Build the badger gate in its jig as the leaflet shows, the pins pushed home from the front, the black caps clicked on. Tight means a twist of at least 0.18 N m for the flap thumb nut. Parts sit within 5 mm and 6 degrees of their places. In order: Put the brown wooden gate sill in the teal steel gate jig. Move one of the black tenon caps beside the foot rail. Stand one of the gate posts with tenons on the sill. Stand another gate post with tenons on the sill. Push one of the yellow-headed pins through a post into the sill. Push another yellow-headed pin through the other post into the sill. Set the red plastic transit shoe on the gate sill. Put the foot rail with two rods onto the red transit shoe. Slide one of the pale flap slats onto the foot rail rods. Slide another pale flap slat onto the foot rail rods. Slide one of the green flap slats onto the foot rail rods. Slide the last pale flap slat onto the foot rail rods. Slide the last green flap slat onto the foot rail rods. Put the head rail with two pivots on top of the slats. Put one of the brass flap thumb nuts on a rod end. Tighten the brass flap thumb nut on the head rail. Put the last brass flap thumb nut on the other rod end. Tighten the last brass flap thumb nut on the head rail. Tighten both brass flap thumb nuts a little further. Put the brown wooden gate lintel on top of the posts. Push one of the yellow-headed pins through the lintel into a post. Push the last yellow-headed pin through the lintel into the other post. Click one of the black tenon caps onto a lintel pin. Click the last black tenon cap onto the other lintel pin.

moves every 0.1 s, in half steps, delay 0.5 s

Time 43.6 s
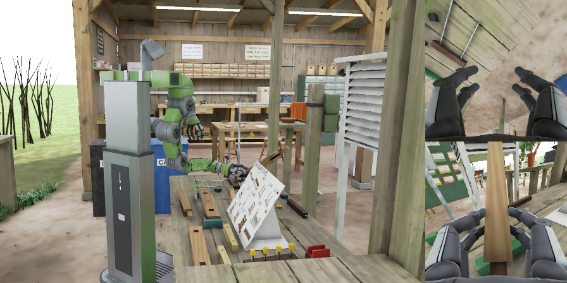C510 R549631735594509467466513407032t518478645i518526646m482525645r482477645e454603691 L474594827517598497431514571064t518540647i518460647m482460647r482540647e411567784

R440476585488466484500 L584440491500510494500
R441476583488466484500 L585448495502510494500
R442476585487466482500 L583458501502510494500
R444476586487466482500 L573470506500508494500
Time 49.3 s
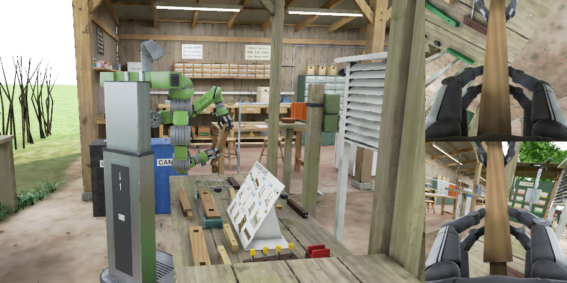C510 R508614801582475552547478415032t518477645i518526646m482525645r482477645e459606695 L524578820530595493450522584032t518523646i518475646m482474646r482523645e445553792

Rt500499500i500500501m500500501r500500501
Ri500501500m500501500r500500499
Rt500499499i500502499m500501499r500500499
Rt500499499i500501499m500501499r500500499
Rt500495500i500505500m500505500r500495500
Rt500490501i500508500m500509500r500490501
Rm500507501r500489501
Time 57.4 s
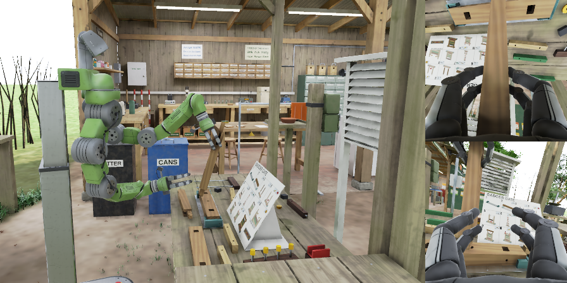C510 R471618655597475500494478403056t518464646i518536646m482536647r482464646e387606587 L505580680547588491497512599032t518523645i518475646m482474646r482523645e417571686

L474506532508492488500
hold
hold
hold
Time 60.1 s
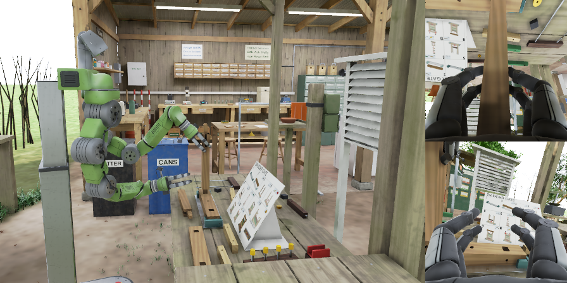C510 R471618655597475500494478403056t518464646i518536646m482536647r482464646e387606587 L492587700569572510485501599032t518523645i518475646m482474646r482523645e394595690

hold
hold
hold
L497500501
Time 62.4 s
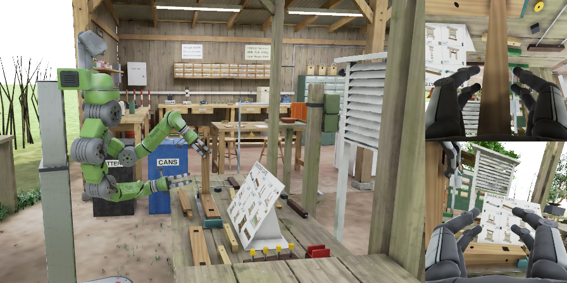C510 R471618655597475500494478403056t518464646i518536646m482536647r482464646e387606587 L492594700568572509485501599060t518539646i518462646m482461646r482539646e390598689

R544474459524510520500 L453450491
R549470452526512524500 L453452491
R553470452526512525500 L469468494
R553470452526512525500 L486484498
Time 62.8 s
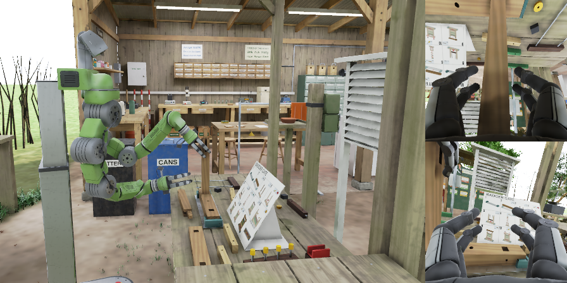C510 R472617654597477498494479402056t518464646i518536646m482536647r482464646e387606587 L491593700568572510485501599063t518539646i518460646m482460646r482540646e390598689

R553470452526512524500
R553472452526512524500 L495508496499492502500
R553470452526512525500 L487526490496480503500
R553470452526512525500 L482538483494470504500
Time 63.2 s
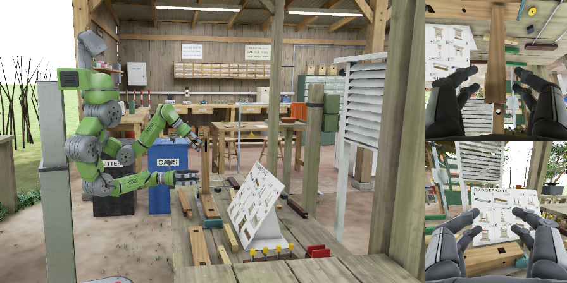C510 R482612645599494489488496401056t518464646i518536646m482536647r482464646e385604585 L482583698569572510485501599063t518539646i518460646m482460646r482540646e389596689

R554470450526510524500 L480542477493466506500
R554470450526510524500 L480546477492464507500
R553470452526512525500 L483546481491464505500
R553470452527512526500 L484546482491462505500
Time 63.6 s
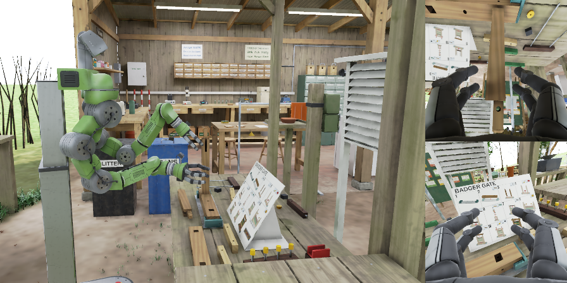C510 R495607634597515481479513403056t518464646i518536646m482536647r482464646e383600587 L481584697568573512481502598063t518539646i518460646m482460646r482540646e388596688

R553470452528512524500 L485546484492462507500
R553470452526512524500 L487546485492464507500
R553470452526510525500 L486546487493464506500
R554470450526510525500 L486544487493464506500
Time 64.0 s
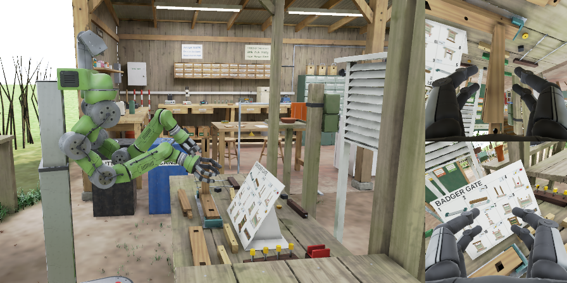C510 R507601623591536478467527409056t518464646i518536646m482536647r482464646e387597593 L477594693560576524456506590063t518539646i518460646m482460646r482540646e384599684

R554470450526512524500 L488544488491464505500
R554470450526512524500 L490544489491464505500
R554470450526512524500 L489546490490464506500
R547472456523510522500 L489544490490464506500
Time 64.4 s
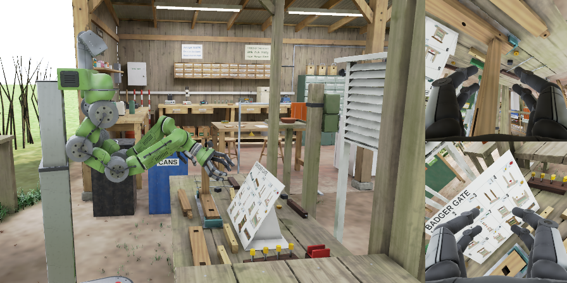C510 R519596612580557480453537420056t518464646i518536646m482536647r482464646e400591599 L474605690548581535432508573063t518539646i518460646m482460646r482540646e383600680

R538476462518508517500 L487544490493464506500
R524482476513506510500 L486544491493464506500
R509490491 L488544492491466505500
R498496499502500501500 L488542492491464505500
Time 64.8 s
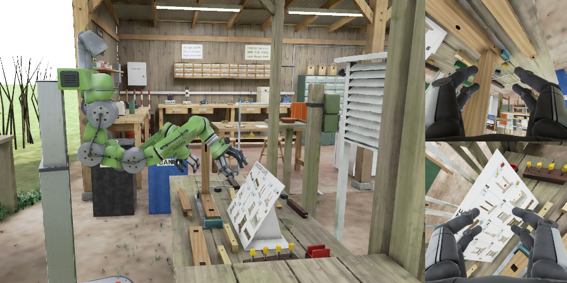C510 R531590601566574487440543433056t518464646i518536646m482536647r482464646e419582600 L471615688533585542414509551063t518539646i518460646m482460646r482540646e385601678

L488542492491464505500
L488544492491464505500
L488544492490464506500
L490540493493468506500
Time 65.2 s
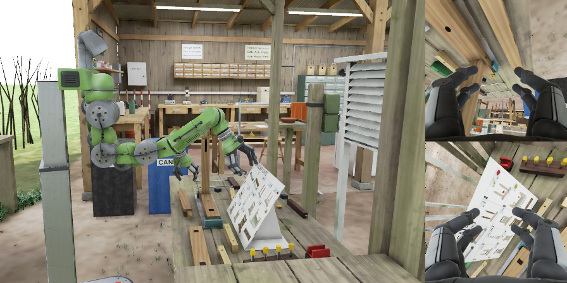C510 R538587594557582494431543442056t518464646i518536646m482536647r482464646e434572597 L468625686518588544403507525063t518539646i518460646m482460646r482540646e388600677

L492532494494474504500
L493520497495482502500
L494508499
hold
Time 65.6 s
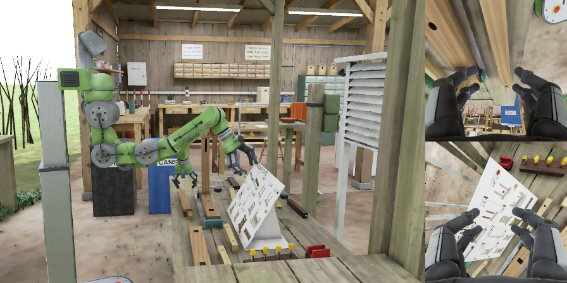C510 R538587594557582494431543442056t518464646i518536646m482536647r482464646e434571596 L466635684502591541400503497063t518539646i518460646m482460646r482540646e392599676

L497498501
hold
hold
hold
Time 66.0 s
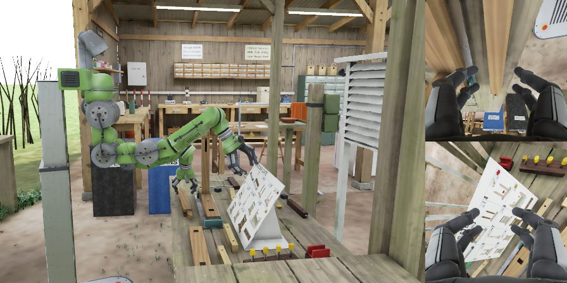C510 R538587594557582494431543442056t518464646i518536646m482536647r482464646e434571596 L464642683492593537402500480063t518539646i518460646m482460646r482540646e395599676

hold
L498498504
hold
L497498501
hold
L497500501
L497510501
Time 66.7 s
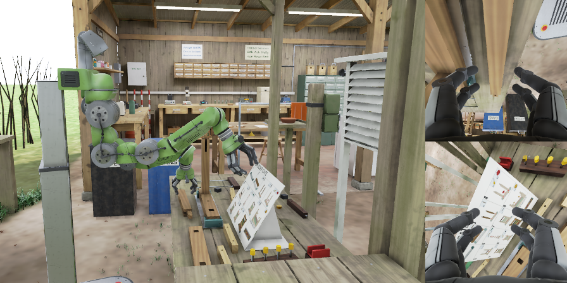C510 R538587594557582494431543442056t518464646i518536646m482536647r482464646e434571596 L464642683493593537402500480063t518539646i518460646m482460646r482540646e395599676

L496524503500498500500
L496538500
L497548501
L497550501
L497546501
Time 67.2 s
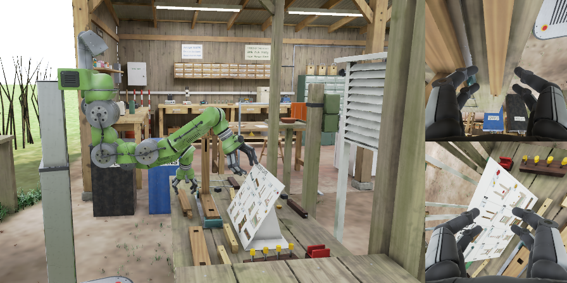C510 R538587594557582494431543442056t518464646i518536646m482536647r482464646e434571596 L464642683493593537402500480063t518539646i518460646m482460646r482540646e395599676

L497532501
L497516501
L497506501
hold
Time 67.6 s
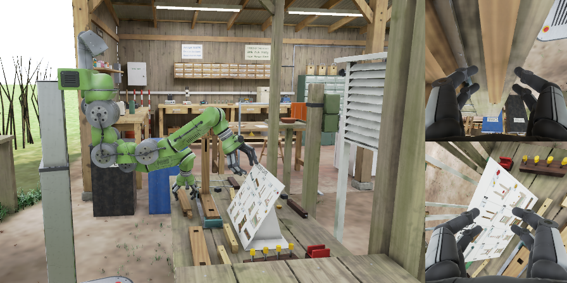C510 R538587594557582494431543442056t518464646i518536646m482536647r482464646e434571596 L464651683492593537402499479063t518539646i518460646m482460646r482540646e395602677

hold
Rt500497500i500503500m500503499r500497500 Lt500497500i500503500m500503500r500497500
Rt500496500i500504500m500504499r500496500 Lt500495500i500505500m500505500r500495500
Rm500503500 Lr500495500
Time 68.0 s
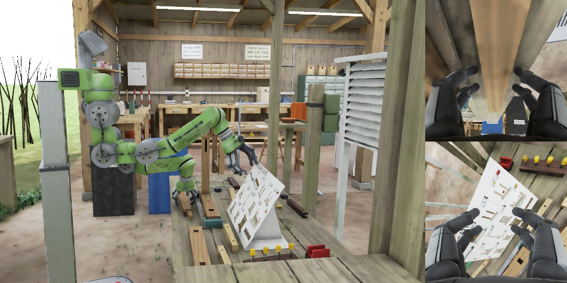C510 R538587594557582494431543442056t518464646i518536646m482536647r482464646e434571596 L464658683492593537402500479063t518539646i518460646m482460646r482540646e394603677

Lt500496500i500505500m500505500r500495500
Lt500496500i500505500m500505500r500495500
Lt500496500i500505500m500505500r500495500
Lt500496500i500505500m500505500r500495500
Lt500496500i500505500m500505500r500495500
Lt500496500i500505500m500505500r500495500
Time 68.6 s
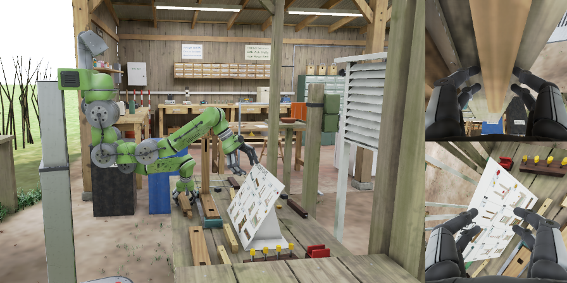C510 R538587594557582494431543442062t518461646i518539646m482539646r482461646e434571596 L464658683492593537402500479055t518535646i518464646m482464646r482536646e394604677

Lt500496500i500505500m500505500r500495500
Lt500496500i500505500m500505500r500495500
Lt500492498i500513497m500513497r500487497
Lt500473489i500539481m500539481r500461481
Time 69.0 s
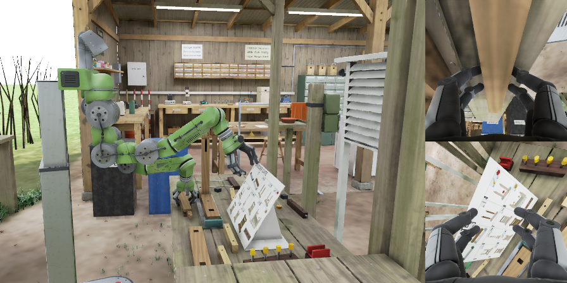C510 R538587594557582494431543442063t518460646i518540646m482540647r482461646e434571596 L464658683492593537402500479045t518530646i518469646m482469646r482531647e394604677

Lt500458475i500556459m500556459r500444459
Lt500454470i500559451m500559451r500441450
L498488499r500441452
L498474499t501456471r500442453
L497454501t501457472
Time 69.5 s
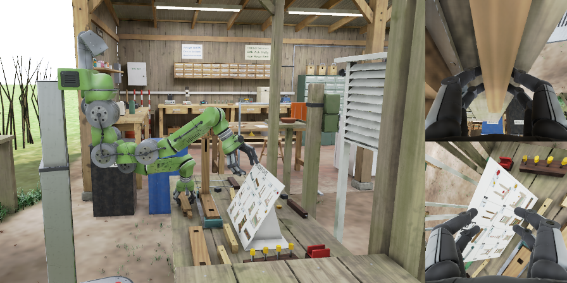C510 R538587594557582494431543442063t518460646i518540646m482540647r482461646e434571596 L464658683492593537402500479035t518526646i518475647m482474647r482526647e394604677

R494498504 L497440505500502500500
R483502518498498495500 L496438527496512503500
R470510536495494487500 L494444550492522507500
R450518558494488480500 L491452566489528508500
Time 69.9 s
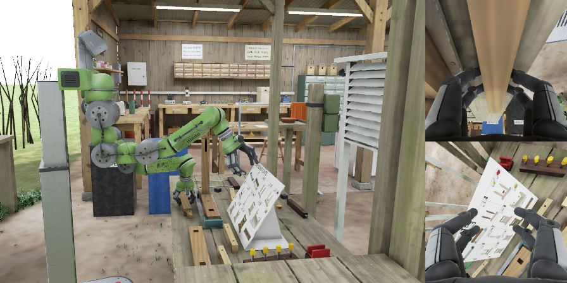C510 R538587594557582494431543442063t518460646i518540646m482540647r482461646e434571596 L464656683492593537402500479032t518524645i518475646m482475646r482524645e394604677

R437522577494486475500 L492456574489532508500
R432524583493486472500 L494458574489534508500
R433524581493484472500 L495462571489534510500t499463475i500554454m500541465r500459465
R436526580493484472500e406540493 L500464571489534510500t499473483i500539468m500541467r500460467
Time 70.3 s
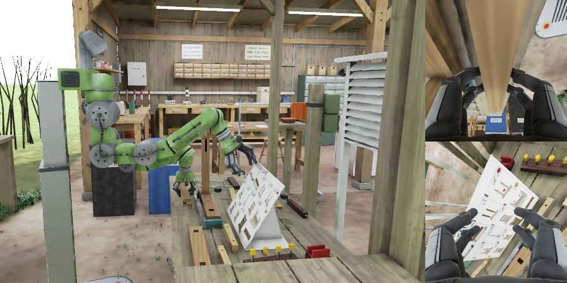C510 R536588596559580494433545440063t518460646i518540646m482540647r482460646e432572597 L464645687493593535401498486032t519523645i518475646m482475646r482524645e394602678

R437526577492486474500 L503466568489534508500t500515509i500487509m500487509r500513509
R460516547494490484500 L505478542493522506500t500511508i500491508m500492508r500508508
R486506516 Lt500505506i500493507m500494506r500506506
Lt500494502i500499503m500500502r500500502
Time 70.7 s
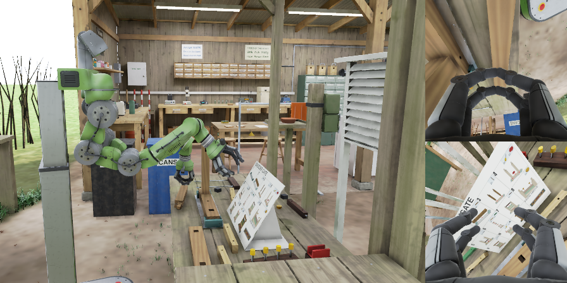C510 R524592613574567497449552432063t518460646i518540646m482540647r482460646e414585600 L463636702495596528401492510000t519505637i518497637m482495637r482504637e393599685

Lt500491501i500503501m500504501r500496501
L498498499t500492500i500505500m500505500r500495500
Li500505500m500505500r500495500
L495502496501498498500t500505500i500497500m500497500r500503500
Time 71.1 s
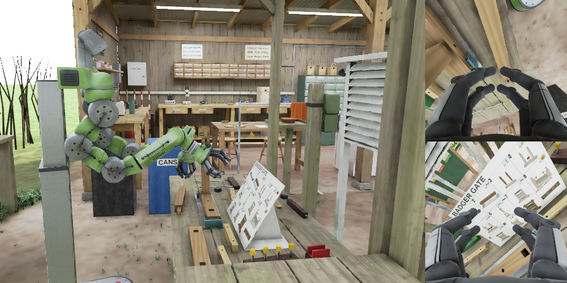C510 R514596626583555501464555425064t518460646i518540646m482540647r482460646e397592598 L464630714495597522405488530009t518515645i518490645m482489645r482511645e395594691

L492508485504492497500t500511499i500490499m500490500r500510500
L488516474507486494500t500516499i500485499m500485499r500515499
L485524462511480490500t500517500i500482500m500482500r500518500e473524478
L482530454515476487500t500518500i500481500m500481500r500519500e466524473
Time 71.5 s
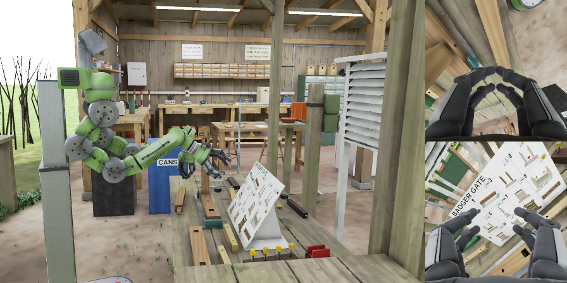C510 R514596626583556501464555425063t518460646i518540646m482540647r482460646e397592598 L464630713495597523405488530000t518506647i518492647m482492647r482508647e395594691

Re502498501 L479532450515474487500t500517500i500481500m500481500r500519500e470528475
L479530455512476488500t500512500
L484524464509480491500
L488518474507486494500
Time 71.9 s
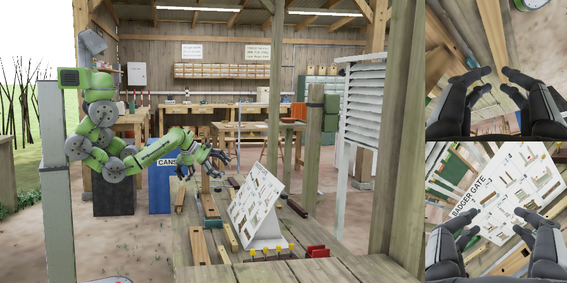C510 R514596626583556501464555425063t518460646i518540646m482540647r482460646e397592598 L463633709496596526403490522022t518520647i518482646m482482646r482518646e393596689

L495510487504492497500
L497502496501498498500
R497498501
hold
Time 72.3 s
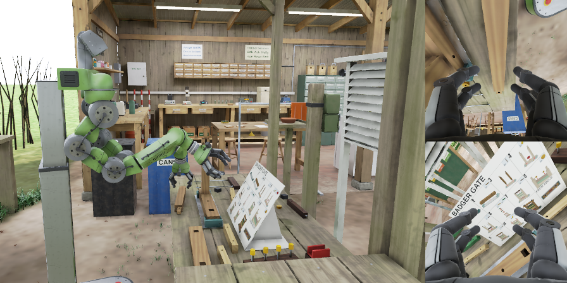C510 R514596626583556501463555425063t518460646i518540646m482540647r482460646e397592598 L459640700499594535400498503061t518539647i518462646m482462647r482538646e386602684

L497502501
L499514502
L500526500
L500540500
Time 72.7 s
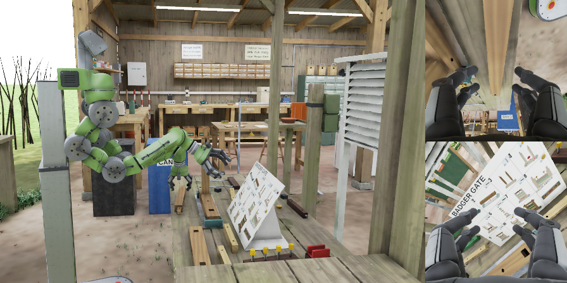C510 R514596626583556501464555425063t518460646i518540646m482540647r482460646e397592598 L458641697499593538400500498064t518540647i518460646m482460646r482539646e384604682

L497550501
L497550501498500499500
L497542501
L498528499
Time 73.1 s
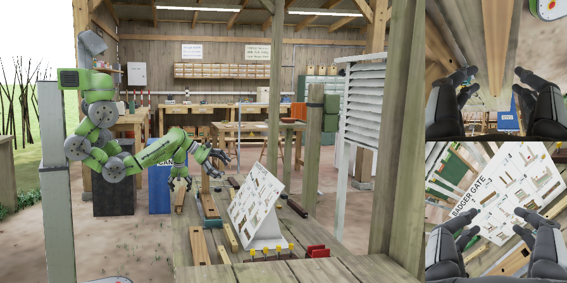C510 R514596626583556501464555425063t518460646i518540646m482540647r482460646e397592598 L458644697499593538400500498064t518540647i518460646m482460646r482539646e384604682

L498516499
L497506501
hold
hold
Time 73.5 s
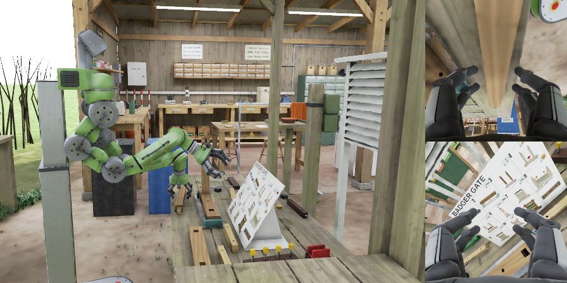C510 R514596626583556501464555425063t518460646i518540646m482540647r482460646e397592598 L458654697499593537400500498064t518540647i518460646m482460646r482539646e383607683

Lt500499500i500501500m500501500r500499500
Lt500495500i500505500m500505500r500495500
hold
Lt500495500i500505500m500505500r500495500
